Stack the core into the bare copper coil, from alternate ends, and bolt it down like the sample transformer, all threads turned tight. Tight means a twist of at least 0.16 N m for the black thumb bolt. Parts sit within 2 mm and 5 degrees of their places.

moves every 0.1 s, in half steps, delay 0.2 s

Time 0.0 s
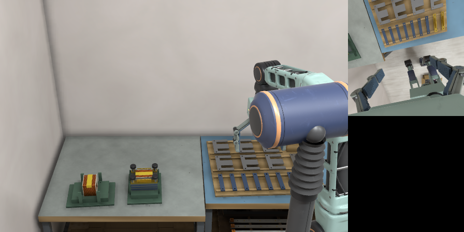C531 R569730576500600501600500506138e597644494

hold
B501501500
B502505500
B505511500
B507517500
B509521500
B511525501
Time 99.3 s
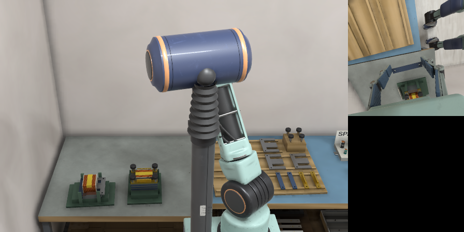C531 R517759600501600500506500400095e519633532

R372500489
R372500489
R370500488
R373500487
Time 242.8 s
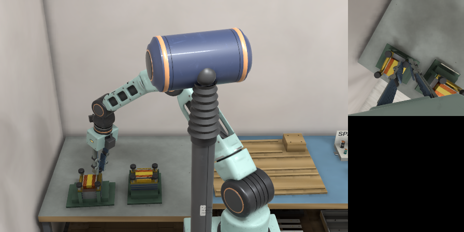C531 R431767602483598512565502576021e503652551

R499500502500500500513
hold
hold
R500500500
hold
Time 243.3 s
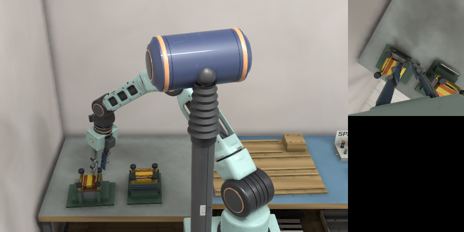C531 R431767602483598512565502576034e503652551

hold
R499500502496456494495
R499498502492412486500
R500500504494396483500
R496500500498398482500
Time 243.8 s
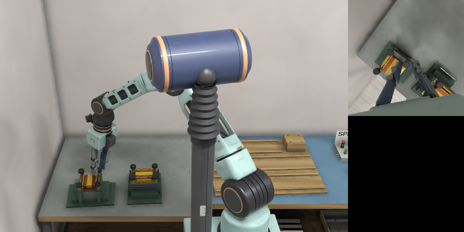C531 R431766603485599504537502593029e505656557

R496500499504396482500
R498500499506398485500
R498500499505398493500
R498500499503396499500
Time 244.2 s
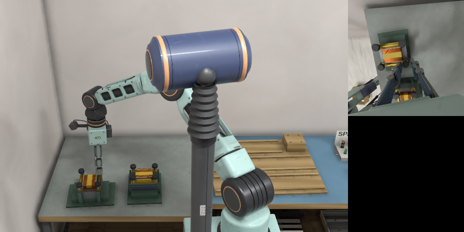C531 R430766603498600499461500592029e502665562

R502500501500396500500
R500500500499398502500
R498500499499398502500
R501500498499396502500
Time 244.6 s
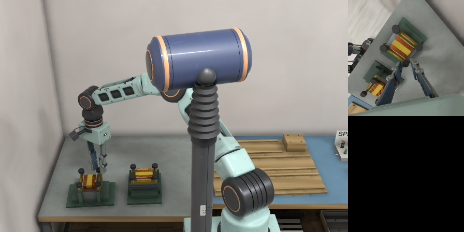C531 R430766603500600499407500538029e504668566

R500500500501398503500
R500500500501398503500
R500500500500396500500
R500502500500404500483
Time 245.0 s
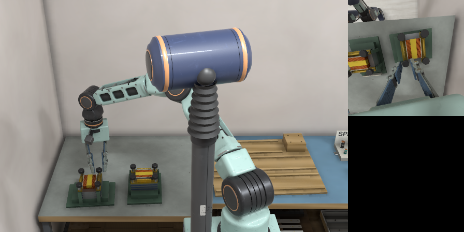C531 R430766603500600500408499461029e507671569

R500500500499442502500
R500500500500480500500
R500500500
R500500500500508500500
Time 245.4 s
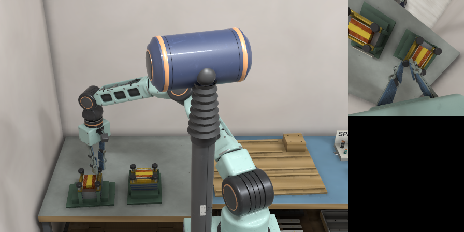C531 R430766603500600500435500424021e508673571

R500500500500548500500
R500500500500588500500
R500500500500606500500
R500500500501610498500
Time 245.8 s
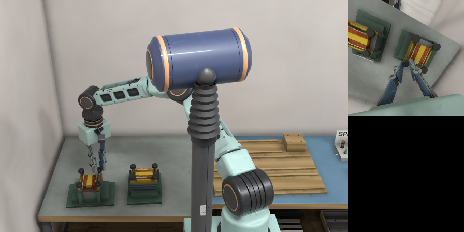C531 R430766603500600499413499451021e507671570

R498500499501610498500
R498502499499610497500
R498502499499612497500
R497500501501610498500
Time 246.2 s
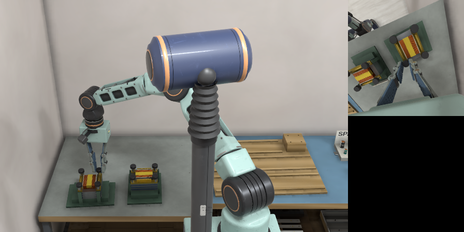C531 R430766603499600499405500531021e504668566

R497500501501608498500e487492484
R496500500501610498500
R496500500501610498500
R495500502501610498500
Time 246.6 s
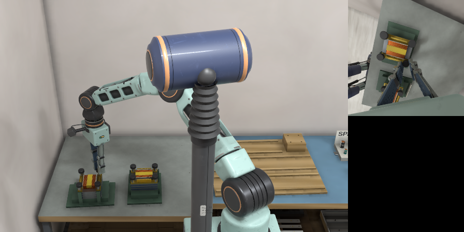C531 R430766603500600500460500592021e501665562

R497500503500610500500
R497500503500610500500
R496500505500612500500
R496500505501612498500
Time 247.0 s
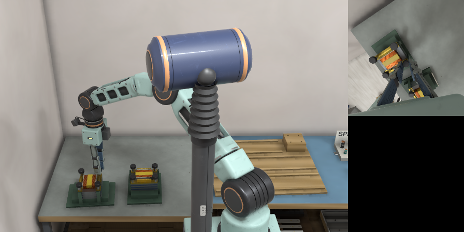C531 R430766602500600499541501591021e497664557

R496500505503610499500
R498500506503610499500
R498500506503610499500
R498500506503610499500
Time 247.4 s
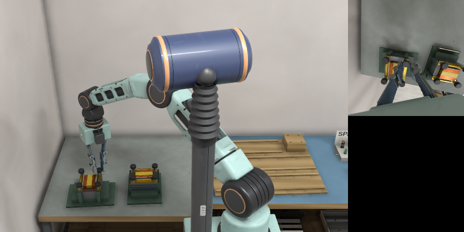C531 R430766602500600498595501530021e493663553

R498500506503610497500
R500500506501610496500
R500500506501608498500
R500500506503608499500
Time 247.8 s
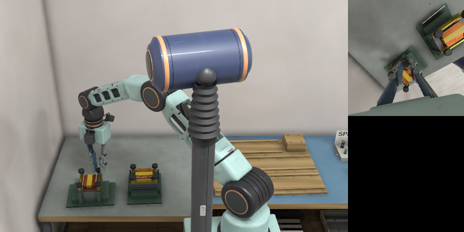C531 R430766602500600498586500449021e489663548

R500500506503610497500
R500500506501610496500
R502500507501610498500
R502498505501612498500
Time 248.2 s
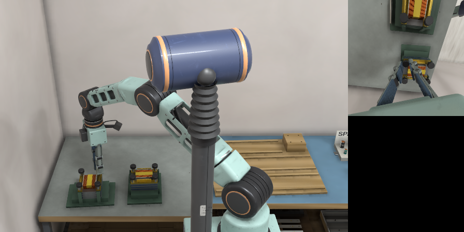C531 R430766602500600499521499402021e485663544

R502498505501610498500
R500498504501602496500
R500498504501564498500
hold
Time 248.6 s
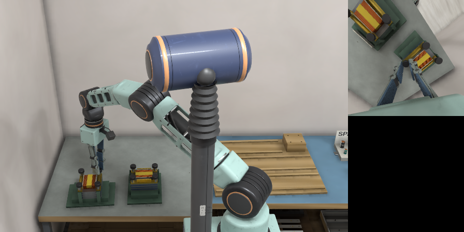C531 R430767602499600499443499418021e482665540

hold
R500498504503500499500
hold
hold
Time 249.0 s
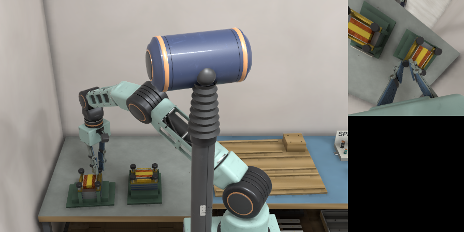C531 R430767602500600499434499425021e481665539

R500500500500500500500
hold
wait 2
R500500500500498500510
R500500500500500500508
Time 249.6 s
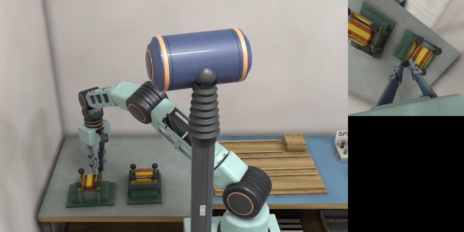C531 R430767602500600499434499425021e481665539

R500500500500500500500
hold
R500500500500496500500
R501500503502460501500
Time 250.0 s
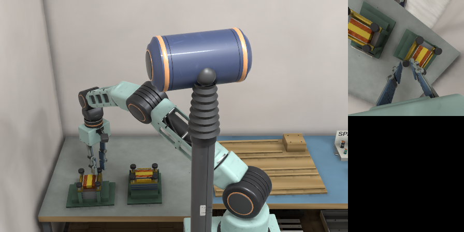C531 R430766602500600499434499425029e481665539

R501500503502416501500
R501498503500396500500
R500500500500392500500
R500500500499390502500
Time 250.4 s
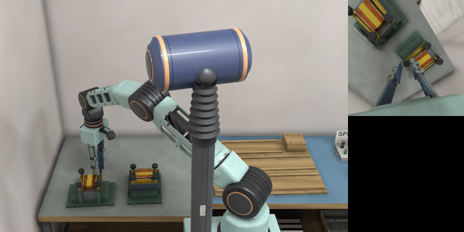C531 R430766603500600500480500402029e483664541

R500500500499390502500
R500500500499390502500
R500500500500390500500
R500500500500390500500
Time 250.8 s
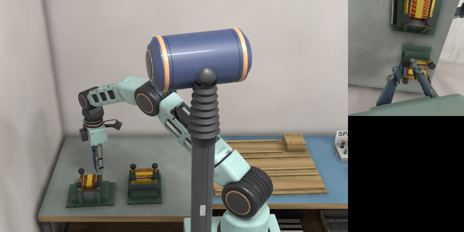C531 R430766603500600500560500420029e487663546

R500500500499390502500
R500500500499390502500
R500500500500392500500
R499500497500390500500
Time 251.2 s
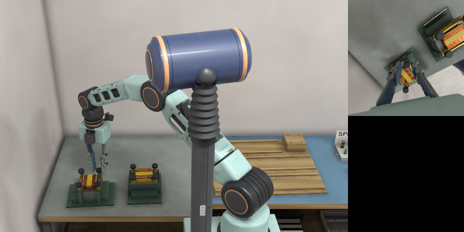C531 R430766603499600500600501491029e491662550

R500500500499390502500
R500500500499390502500
R500502500500390500500
R501500498500390500500
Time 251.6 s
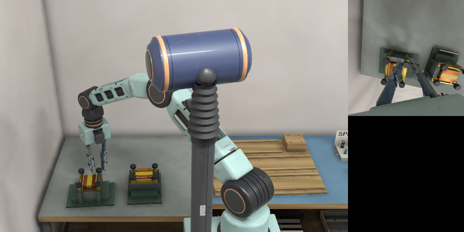C531 R430766603499600500573501568029e495663555

R500500500499390502500
R500500500499390502500
R500500500500390500500
R500500500500390500500
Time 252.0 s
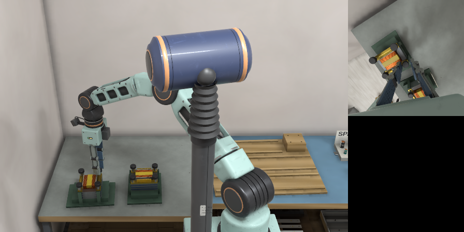C531 R430766603499600500498500600029e499664559

R500500500499390502500
R500500500499392502500
R501502498500390500500
R500502500499390502500
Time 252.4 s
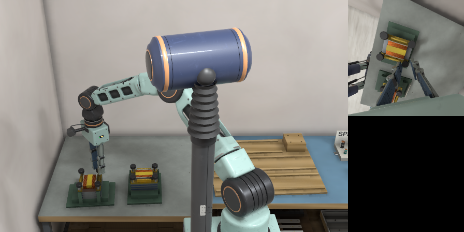C531 R430766603500600499425500566029e502667564

R498500499499390502500
R500500500499390502500
R500500500499390502500
R500500500501390503500
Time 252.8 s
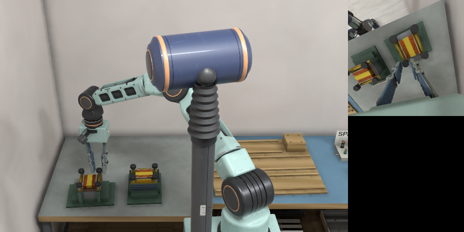C531 R430766603500600499401500488029e505670568

R501500498501392503483
R500500500500428500500
R499500502500474500500
hold
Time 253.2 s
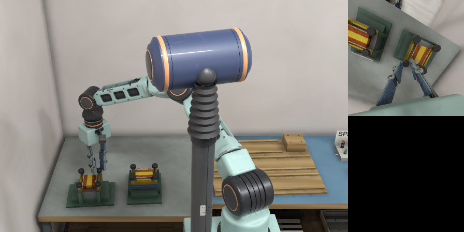C531 R430766603500600499433500425022e507672571

R499500502500504500500
R499500502500538500500
R499500502500582500500
R499500502501606498500
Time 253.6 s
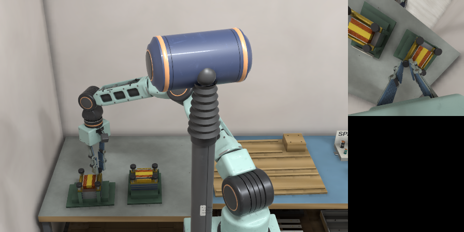C531 R430766603500600499427500432021e507672570

R497502501501610498500
R497502501501610498500
R497502501501612498500
R497502501501612498500
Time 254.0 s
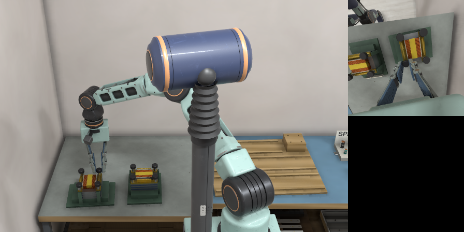C531 R430766603500600499400500506021e504669567

R497502501501610498500
R497502501501610498500e485492484
R497502501501612498500
R497502501501614498500
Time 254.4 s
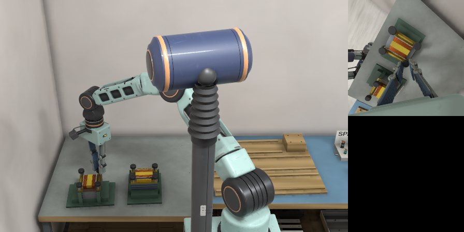C531 R430766603499600499437500578021e502666563

R497502503501612498500
R497502503501612498500
R497502503501612498500
R497502503501612498500
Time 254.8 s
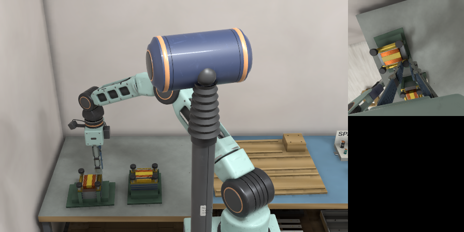C531 R430766602500600499516501599021e498664558

R497500503500610500500
R498500506502612501500
R498500506503612499500
R498500506503612499500
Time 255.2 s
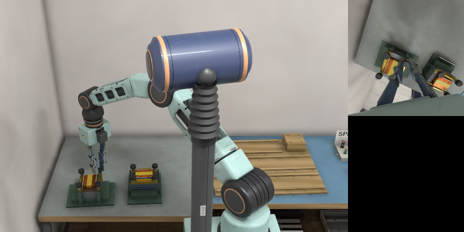C531 R430766602500600499584501554021e494663554

R498500506503612499500
R498500506503612499500
R498500506501610496500
R500500506501612498500
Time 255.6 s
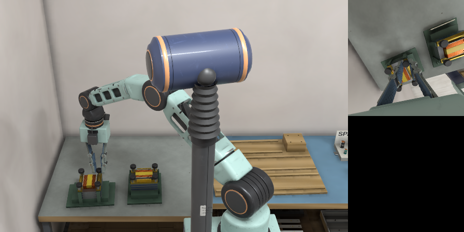C531 R430767602499600499596500473021e490662549

R500500506503612499500
R500500506503612499500
R500500506503612497500
R500500506501612498500
